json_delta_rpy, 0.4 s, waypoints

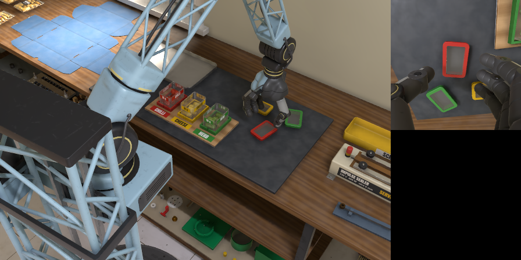R 628 -193 95, 0 1 -100, 29 96 1, 73, tips 0 -49 176, 30 47 178, 0 47 178, -30 47 178. Base. Camera -445 -563 1119, 61 37 -70, 52 -86 0

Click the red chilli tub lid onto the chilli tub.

{"arm": {"position": {"x": -1.1, "y": -1.0, "z": -58.5}, "rotation": {"roll": -0.4, "pitch": -0.2, "yaw": -1.0}, "thumb": {"thumb_x": 0.0, "thumb_y": -0.5, "thumb_z": 0.0}, "index": {"index_x": 0.0, "index_y": 0.4, "index_z": 0.0}, "middle": {"middle_x": 0.0, "middle_y": 0.4, "middle_z": 0.0}, "ring": {"ring_x": 0.0, "ring_y": 0.4, "ring_z": 0.0}}, "base": {"forward": 0.2, "left": 0.0, "turn_left": 0.0}}
